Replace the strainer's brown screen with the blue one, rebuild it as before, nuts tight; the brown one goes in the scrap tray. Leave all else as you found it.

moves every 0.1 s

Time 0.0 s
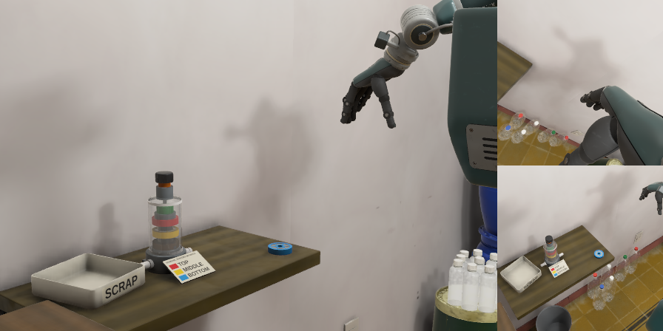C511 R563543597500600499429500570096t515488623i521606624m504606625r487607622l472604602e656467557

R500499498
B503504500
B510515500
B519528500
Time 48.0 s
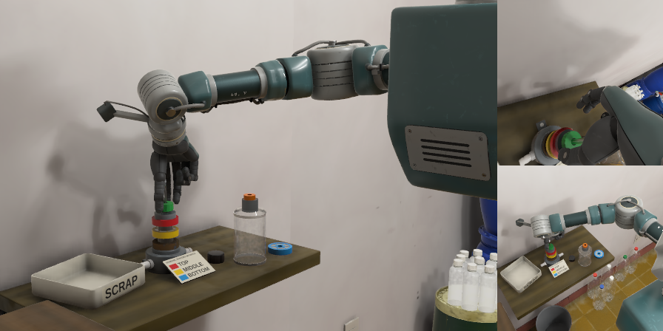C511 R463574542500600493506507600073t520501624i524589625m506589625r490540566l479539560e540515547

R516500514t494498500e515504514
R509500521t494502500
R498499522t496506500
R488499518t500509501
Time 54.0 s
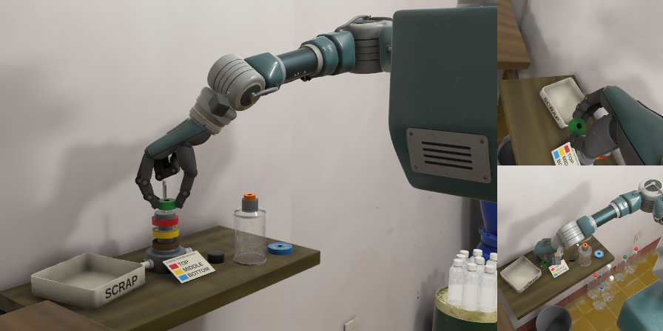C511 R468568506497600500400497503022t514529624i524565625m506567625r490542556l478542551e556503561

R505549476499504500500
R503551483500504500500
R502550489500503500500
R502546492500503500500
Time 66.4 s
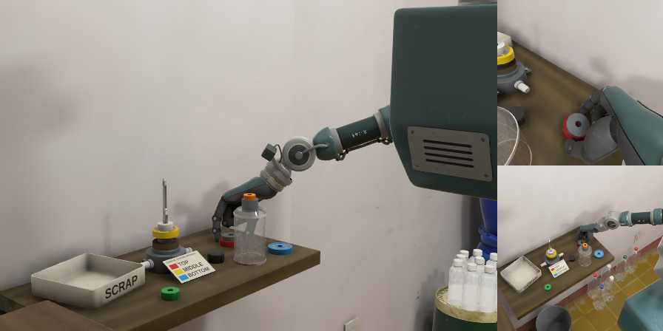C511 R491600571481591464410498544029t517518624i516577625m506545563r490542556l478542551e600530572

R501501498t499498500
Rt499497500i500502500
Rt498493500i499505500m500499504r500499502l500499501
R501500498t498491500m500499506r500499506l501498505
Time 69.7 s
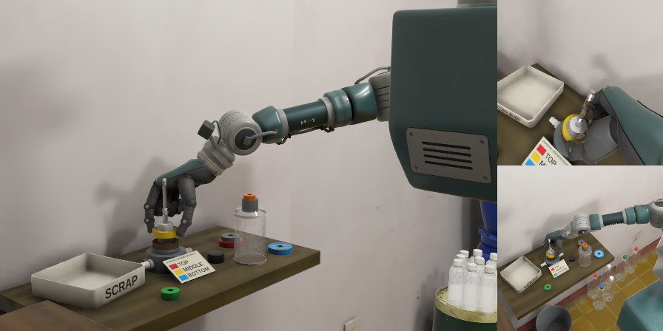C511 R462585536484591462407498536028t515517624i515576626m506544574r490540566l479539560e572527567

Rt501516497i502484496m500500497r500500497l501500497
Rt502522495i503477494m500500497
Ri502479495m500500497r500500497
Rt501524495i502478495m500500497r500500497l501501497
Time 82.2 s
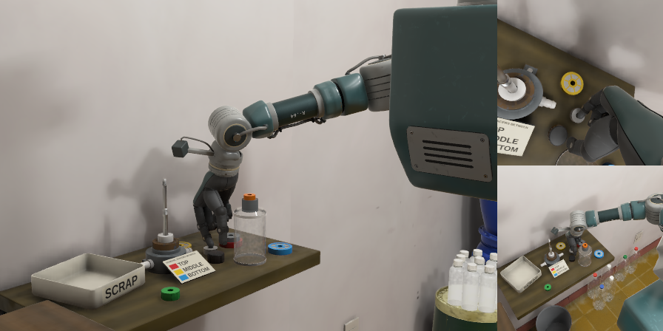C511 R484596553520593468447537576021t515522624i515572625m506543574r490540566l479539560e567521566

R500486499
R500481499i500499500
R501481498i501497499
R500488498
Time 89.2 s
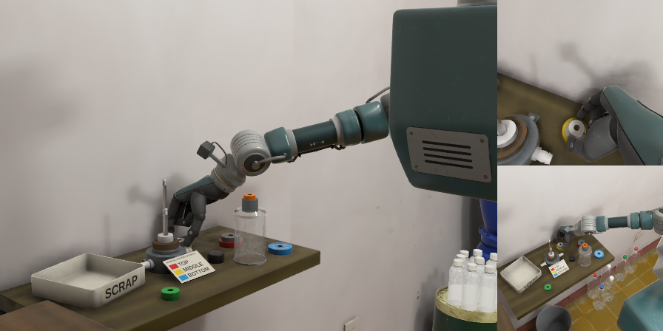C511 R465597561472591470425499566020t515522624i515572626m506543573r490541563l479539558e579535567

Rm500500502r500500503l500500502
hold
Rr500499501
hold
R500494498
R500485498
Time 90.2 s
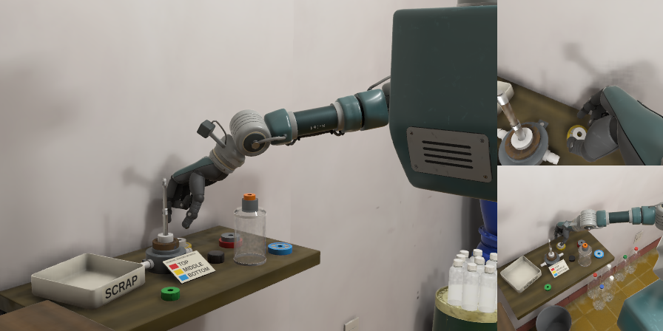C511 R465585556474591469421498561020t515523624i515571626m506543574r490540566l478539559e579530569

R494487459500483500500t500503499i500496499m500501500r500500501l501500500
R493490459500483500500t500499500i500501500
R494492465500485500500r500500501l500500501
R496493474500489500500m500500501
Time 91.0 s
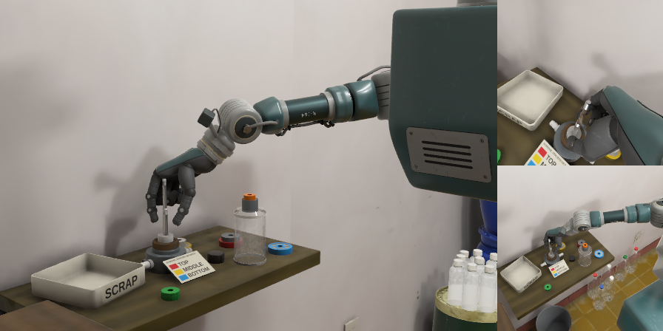C511 R462580536484591463407498536017t515524624i515569625m506544575r490540566l479539560e573526568

R500500499
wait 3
R500501499
hold
hold
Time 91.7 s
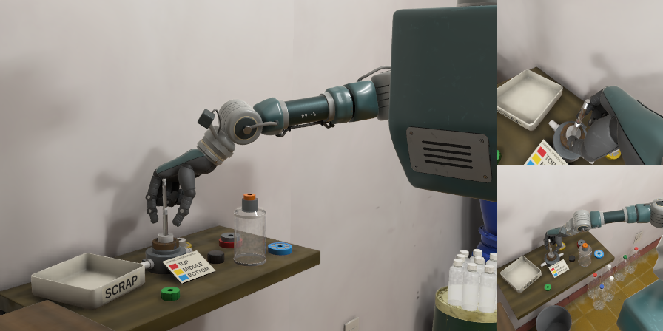C511 R462580537484591463407498537017t515524624i515569625m506544575r490540566l479539560e573527567

R500499498
R500501498
R500508498
R500516498
R500517498
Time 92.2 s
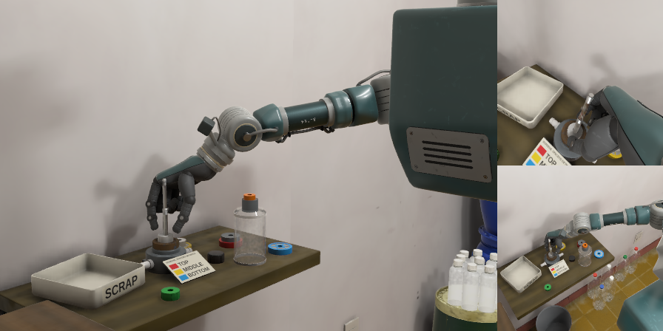C511 R462585537484591463407498537017t515524624i515569625m506544575r490540566l479539560e573528567

R500513498500499500500t500502500i500497500
R500508498t500504500i500495500
R500504498500500500500t500504500
Rt500504500i500495500
Ri500495499m500500499r500500499l500500499
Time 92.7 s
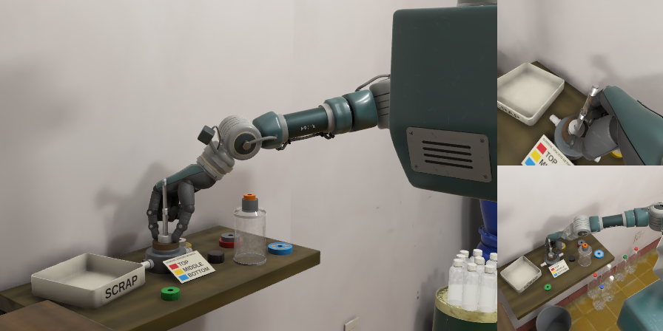C511 R462587536484591462407498536013t515527624i515566626m506544575r490540566l479539560e573530566

Rt501511497i502488496m500500497r500500497l500500498
Rt502518494i503481493l501500497
R501499499t502519494i503481493m500500497r500500497
R501490499t501519494m500500497r500500497l501501497
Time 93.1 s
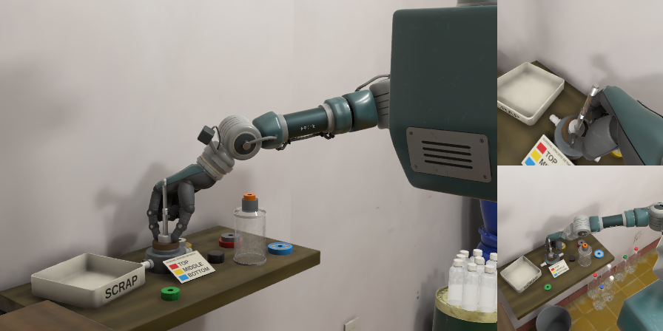C511 R462587536484591462407499536011t516528624i516565625m506544571r490540563l479539557e573530566

R500479499i502481494m500500497r500500497
R500464498t501513497i502486496m500500497r500500497l500500498e501478505
R500453498t501508499i501492498m500500497r500500497l500500498
R500446499m500500497l500500498
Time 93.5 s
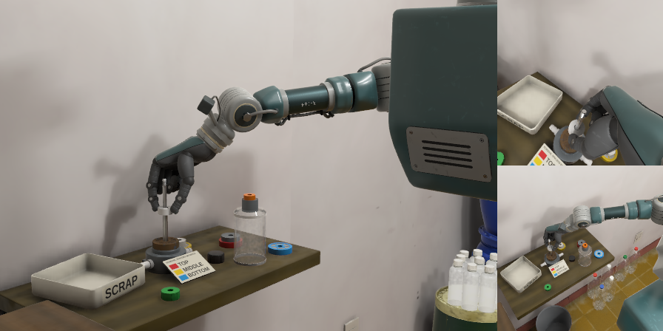C511 R462572536484591463407498536012t515527624i516565625m506544567r490540559l479540554e573523568

R500445499t501508498m500500497r500501497l500501498
R499443499m500500497l500501498
R502447499
R517465505500501500500
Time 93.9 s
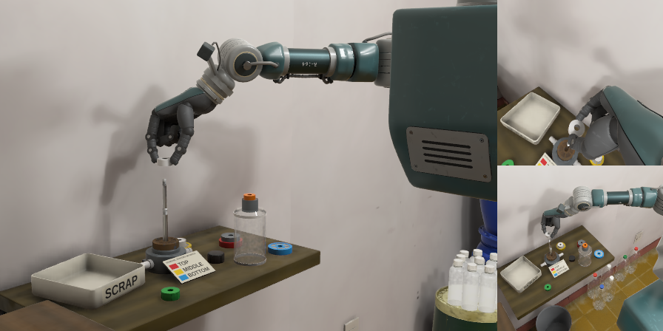C511 R463550537484591463407498536012t515527624i515565625m507544564r490541557l478541552e574512569

R535487514m500501498r500501499l500501499
R547504520499501500500t501510498i501490498
R550510521499501500500
R550513520500502500500t501512497i502488497r499502499
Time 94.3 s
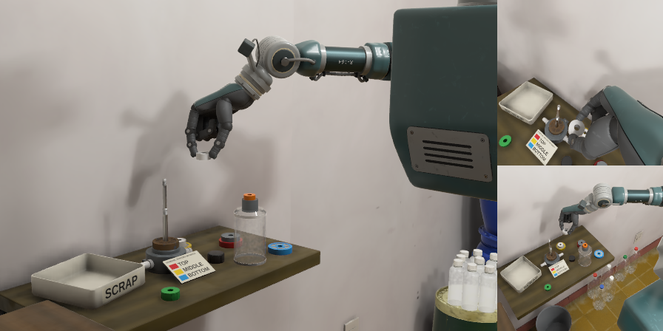C511 R482551546483591463408498538012t515527624i515565626m507545562r490542556l478542551e591512574

R549514520t500508498i501491497
R548516519500501499500
R547520519500502499500t501509498
R543526518e545506493
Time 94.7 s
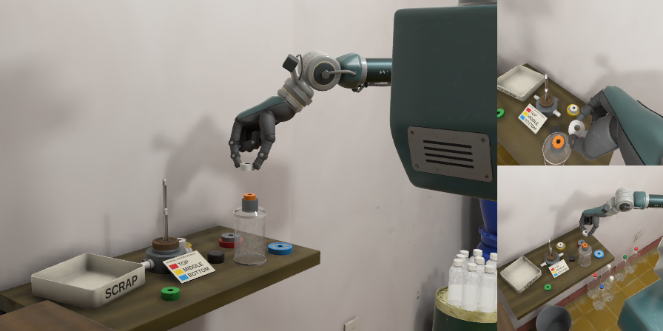C511 R501559554482591464409498541013t515527624i515564625m507545562r490543556l478542551e613515573

R540533516500502500500e541507491
R532541513e530508492
R525547510500502499500
R516549506
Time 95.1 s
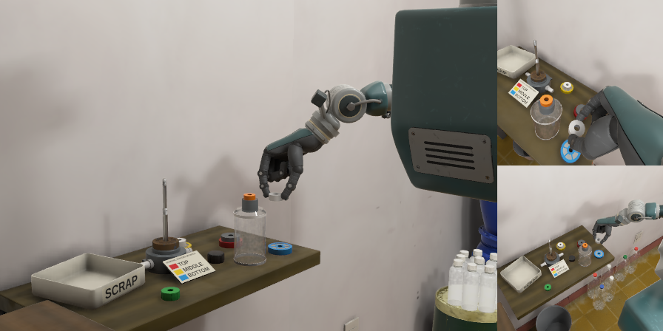C511 R514576560481591464410498543013t515527624i515564625m507545562r490543556l478542551e626518570

R510547502500501500500
R505538500500501500500
R502525499
R500512498
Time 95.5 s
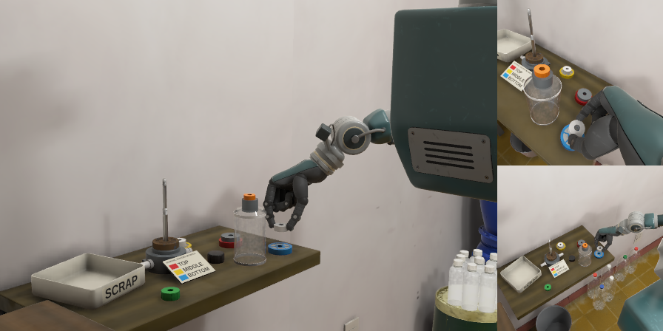C511 R515590561481591464410499544013t515527624i515564625m507545562r490543556l478542551e627524569

hold
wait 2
R500499499
R500501499
R499508499
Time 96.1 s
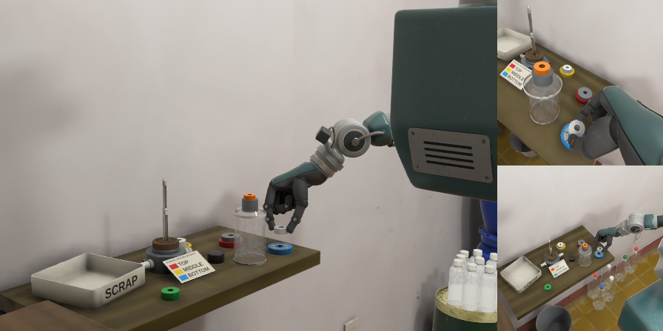C511 R515591561481591464410498544013t515527624i515564625m507545562r490543556l478542551e627524569

R498515498
R498516498
R499513499t500507499i501494499
R500508498t500502500i500498500
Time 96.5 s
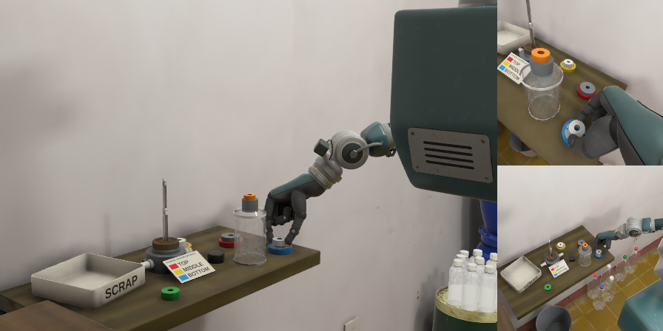C511 R515597561481591464410499544013t515527624i515565625m507545562r490543556l478542551e625527569

Rt500499500i500501500
Ri500501500
R500498499t500498500i500501500
Rt500497500i500502500
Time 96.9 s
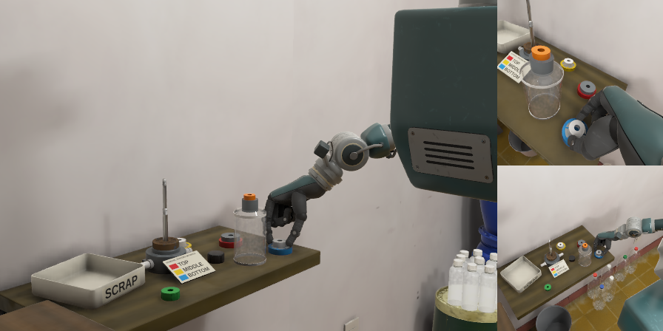C511 R515597561481591464410499544016t515525624i515567626m507545562r490543556l478542551e625527569

R500498499t500496500i500503500
Rt500498500i500503500m500499502r500499502l500499501
Ri500503500m500499506r500498504l500498503
R500498498m500500507r501497505l501498506
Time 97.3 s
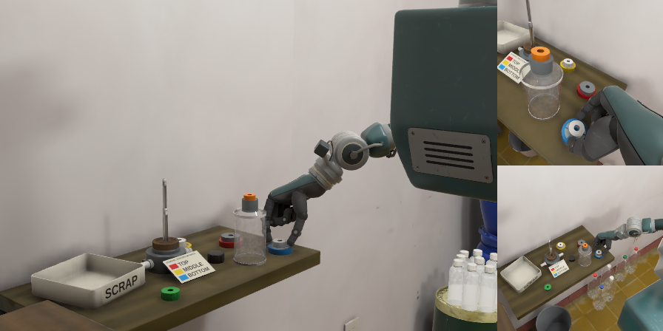C511 R515597561481591464410498544020t515522624i515570626m507544566r490541558l478541553e625527569

R500490498m500501507r500499506l501499503
R499479498t500498500i500502500m500500506r500500503
R496466497t500493500i500507500m500499504r500500502l500500502
R493456495t500488500i500512500m500499503r500500502l500500502
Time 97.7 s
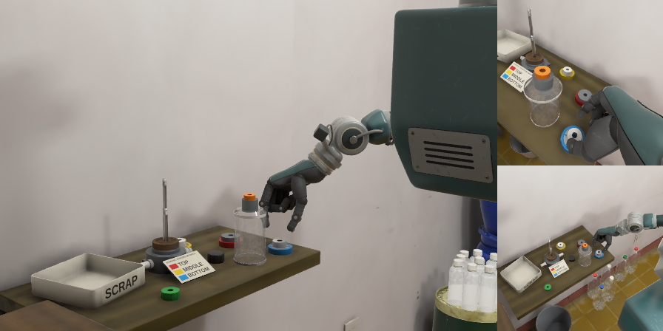C511 R514587561481591464410498544026t514519624i515575626m507544573r490540563l478540556e626524569

R486451492e494483504
R479452489r500500502l500500502
R470457485r500500502
R464463482500499500500
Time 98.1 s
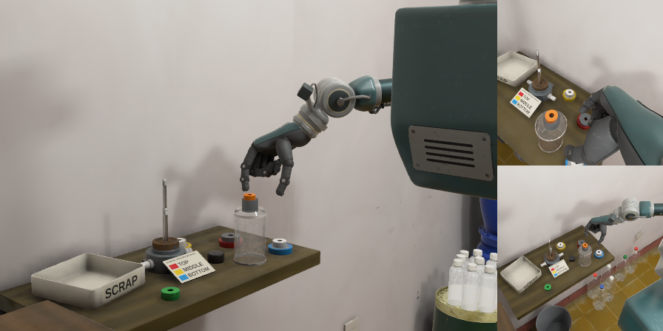C511 R505569556481591464410498544038t514511624i515583626m507543574r490540565l478540559e620518572

R458470480500498500500
R454477478500498500500l501499501
R452482477e450494503
R452485476501499500500e450493500
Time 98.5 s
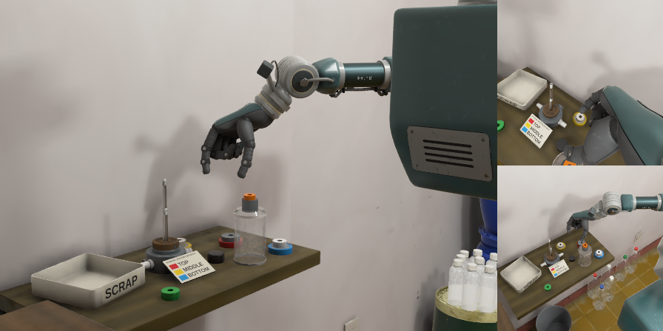C511 R486559548482591463409499542038t515510624i515583626m507543574r490540566l479539560e601516574

R452486476501498500500e448495496
R452488477e450497493
R454497478500499501500e452501490
R459508480500499501500e459504489
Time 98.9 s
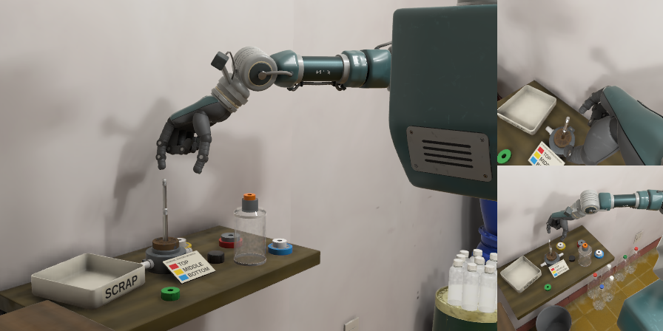C511 R467557538483591463408499539038t515510624i515583626m507543574r490540566l479539560e580515571

R474527487500498501500
R490544494501498500500
R500552499
R502548499500499501500
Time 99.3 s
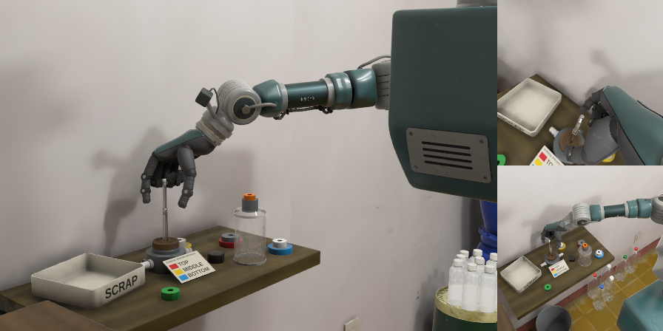C511 R462574537484591463407499537038t515510624i515583626m507543574r490540566l479539560e573522568

R501537499
R501525498501499500500
R500512498
hold
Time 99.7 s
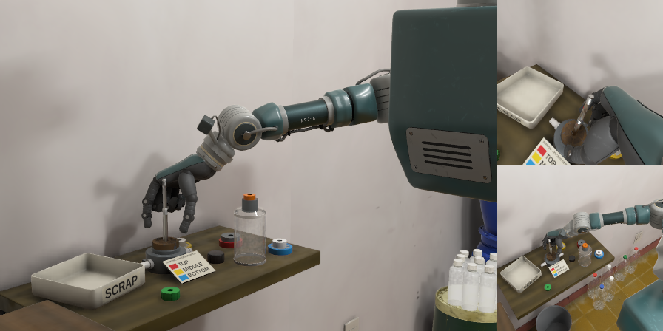C511 R462583536484592463407498536038t515510624i515583626m507543574r490540566l479539560e573528567

hold
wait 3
R500498499
hold
hold
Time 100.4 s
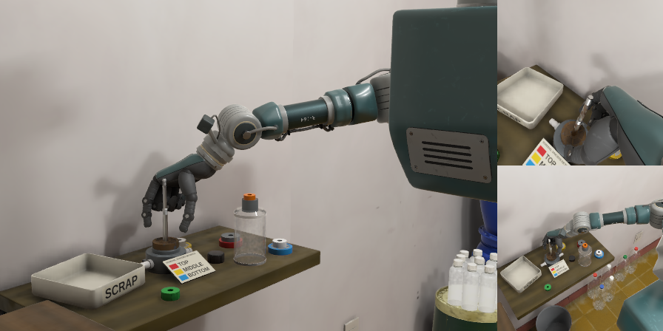C511 R462583537484592463407498536038t515510624i515583626m507543574r490540566l479539560e573528567

hold
R500506498
R501512498
R501515498499500500500
R500514498
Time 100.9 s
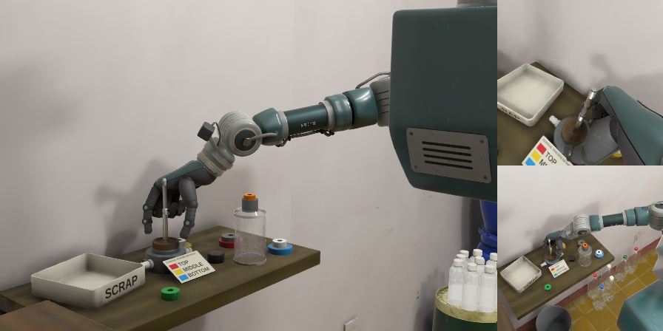C511 R462587536484591463407499536038t515510624i515583626m507543574r490540566l479539560e573530567

R500512498
R500509499t500502500i500498500
R500505499t500508500i500492500
Rt500512500i500488500
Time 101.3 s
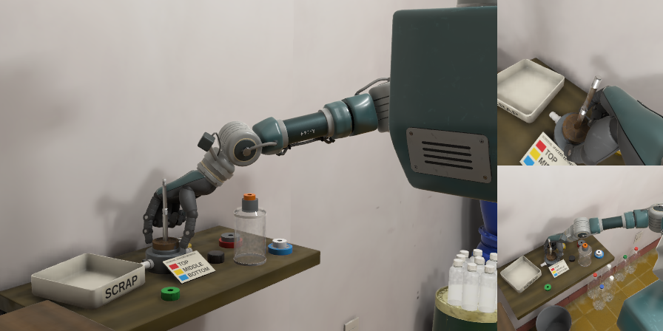C511 R462591537484591462407499536035t515512624i515581626m507543574r490540566l479539560e573532566

R500500498t500511500i500488500
Rt500510500i500497500
Rt501514497i502483496m500500499r500500499l500500499
Rt503531490i505466488m500500497r500500497l500500497
Rt506544481i508453478l501500497
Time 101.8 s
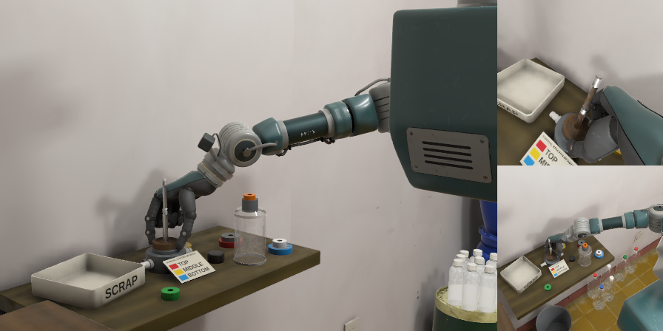C511 R462591536484591462407499536025t515519624i515575625m507543573r490540565l479539559e572532566

Rt505544482i507455480m500500497r500500497
Rt505546481i508454479m500500497r500500497l501501497
Rm500500497
R500498498i507453478m500500497r500500497
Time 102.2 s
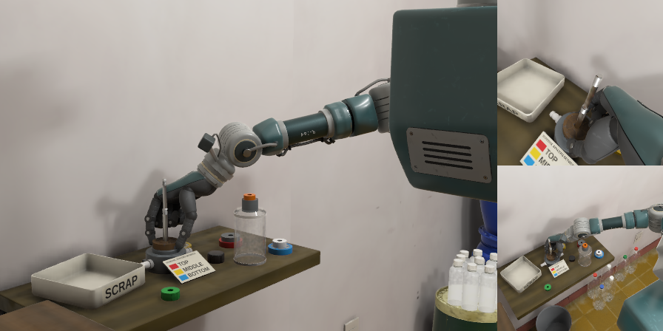C511 R462591536484591462407499536024t515520624i515575625m507543569r490540561l479540555e573532566

R500490499m500500497r500500497l500500498
R499481499
R499472499m500500497r500501497l500500498
R500469499
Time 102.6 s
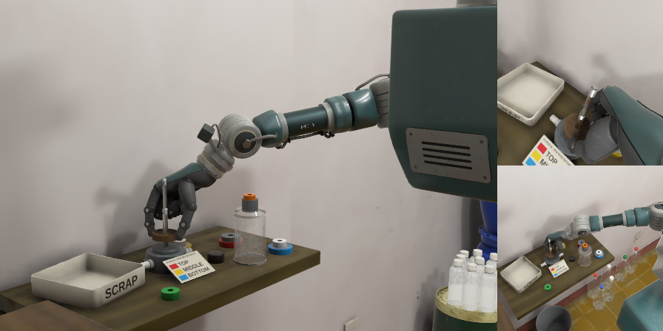C511 R462585536484591462407499536024t513521624i515576625m507543566r490540558l479540553e573529567

R500466499
R500467499t507544481m500501498r499501499l500501499
R500468499
R500469499
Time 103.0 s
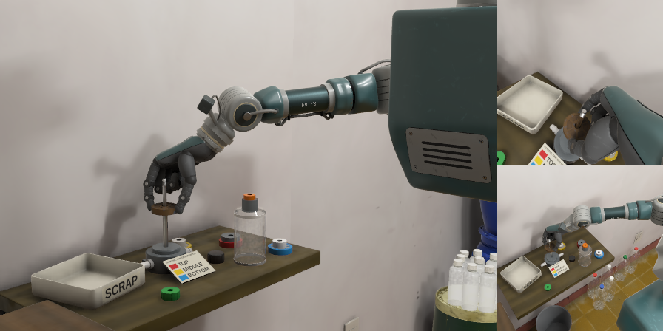C511 R462573536484591462407499536024t513521624i515576625m507544563r490542557l479541552e573523568

R500469499t508544481r500502499l500501499
R499469499
R500469499
R500469498
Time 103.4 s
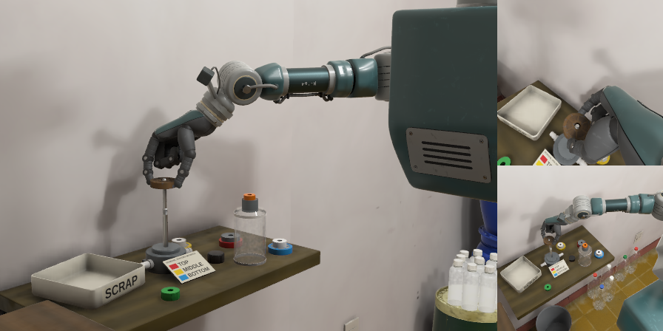C511 R462561536484591462407499536024t514521624i515576625m507544563r490543556l478542551e574517569

R499470498
R497474495
R488492486
R478509475500499500500
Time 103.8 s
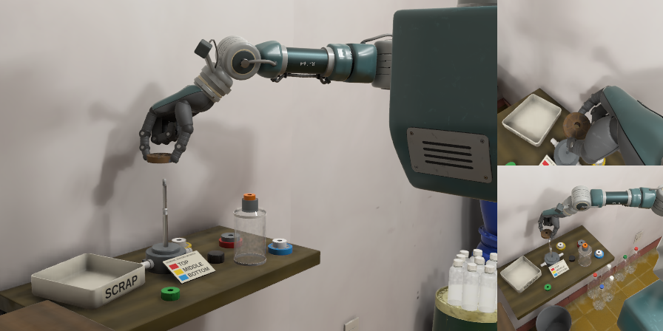C511 R460551535484591462407498536024t515522624i515576625m507544563r490543556l478542551e571513568

R469522467500498500500
R466526464501498500500
R465528462501498500500
R466528462501497501500
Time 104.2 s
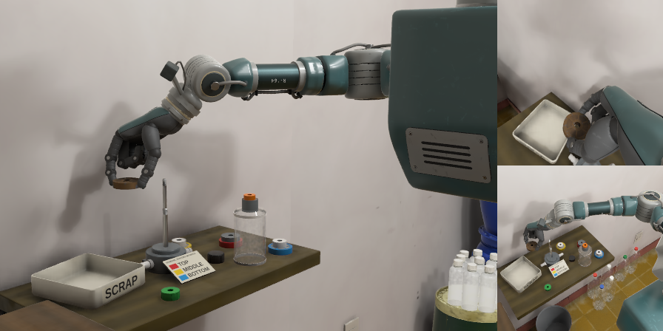C511 R447561521485591462406499533024t515522624i515576625m507544563r490543556l478542551e556518560

R468532464500497501500
R470536468500497501500
R476541473500498500500
R482543480501498500500
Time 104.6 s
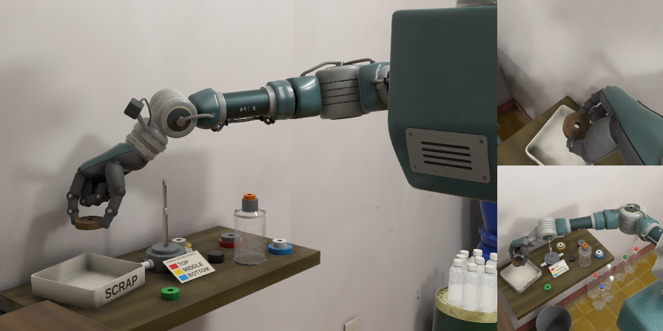C511 R436574509487591461404499529024t515522624i515576625m507544563r490543556l478542551e543526548

R490536488
R496526495
R500513499500500501500
hold
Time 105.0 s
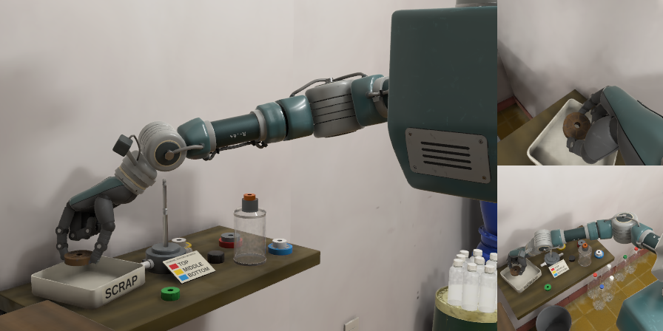C511 R432588504487591461404498528024t515522624i515576625m507544563r490543556l478542551e540532543

R501499499
hold
R501500499
R502505501500499497500
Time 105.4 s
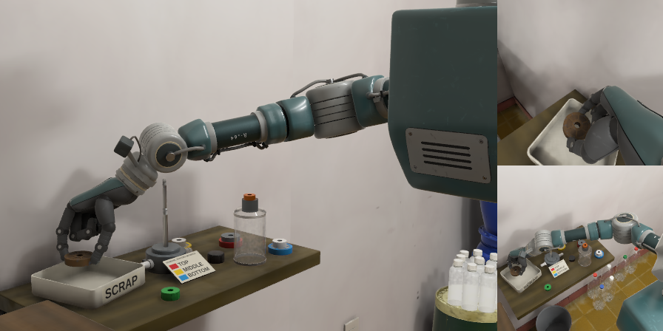C511 R432588504487591461404498528024t515522624i515576625m507544563r490543556l478542551e540532543

R503511501499498494500
R503519500498498495500
R502524500499498497500
R502522500
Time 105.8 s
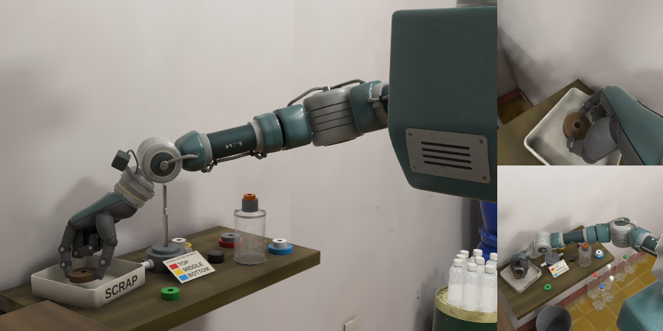C511 R433596505494591459403505525024t515522624i515576625m507544563r490543556l478542551e539535541

R501515499t504533489i505461487
R501508499500500500500t501512498i501486498
R501504499t500499500i501501500
hold
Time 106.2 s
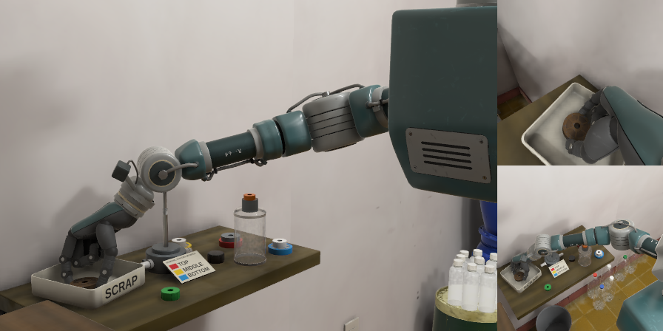C511 R433599505494591459403505525027t516519624i515577625m507544563r490543556l478542551e539537539

R501499499t500500499i501503500
R501498499t500499499i500502500
Rt500494500i500506500m500500502r500499501l500499501
R501498499t500491500i500508500m500499506r500499502
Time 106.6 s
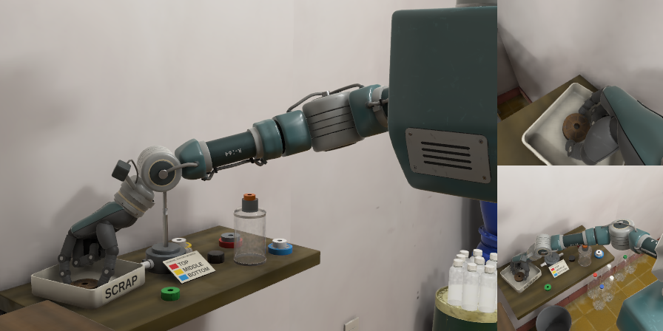C511 R433599505494591459403505525033t516516624i516582625m507544564r490543556l478541551e539537539

Rt500493500i500505500m500498507r500498506l500499504
Rt500497500i499500500m500499507r500499504l501499503
Ri500497500m500500506r500499507l501499506
Rt500501500i500496500r500499505
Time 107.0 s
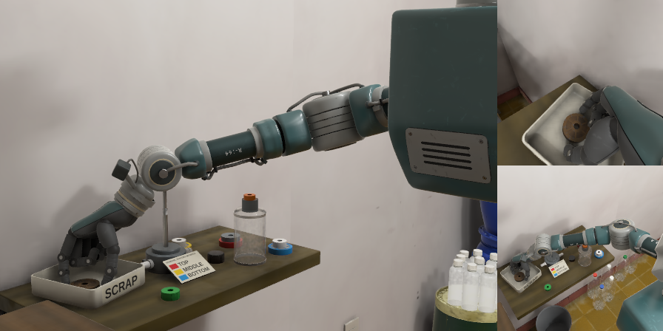C511 R433599505494591459403505525038t516511624i515584625m507543573r490541563l479540556e539537539

Rl500499504
Rl500500502
R501500500r500500501
hold
hold
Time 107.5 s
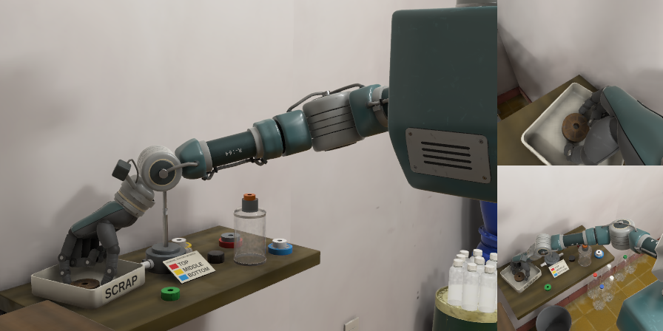C511 R433599505494591459403505525036t515512624i515582625m507543574r490540566l478539559e539537540

hold
R501489498
R501477498t500499500i500501500
R501461499
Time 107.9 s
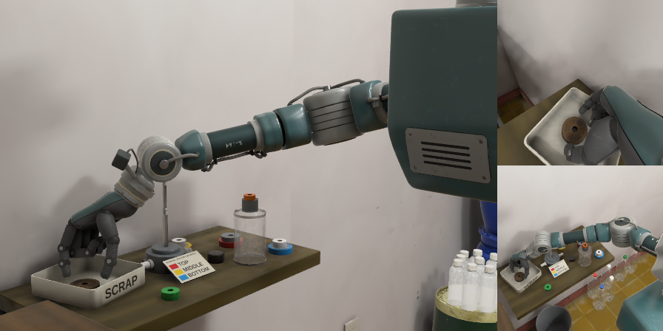C511 R433593505494591459403505525036t515511624i515582625m507543574r490540566l478539559e539535541

R503452499
R509446501
R517447504
R528452507500501500500
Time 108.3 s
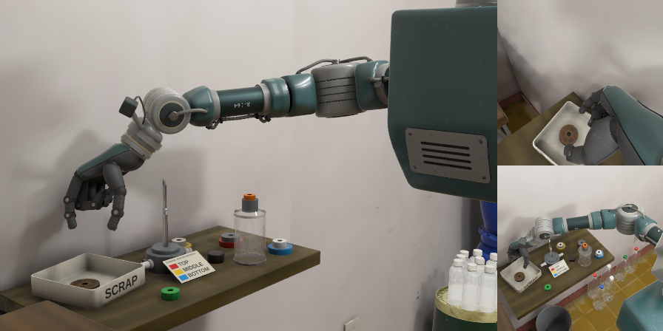C511 R438571506494591460403505525037t515511624i515583625m507543574r490540566l478539559e542524548

R538461510500502500500
R547473512500503500500
R552483514
R555492515499502500500
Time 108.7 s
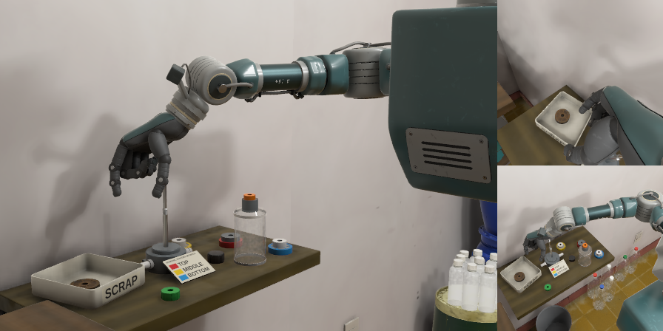C511 R457561512492592461404504529037t515511624i515583625m507543574r490540566l478539559e557516561

R555498516500502501500e551497526
R555500518500503501500e552496522
R553501521
R551501525500502500500
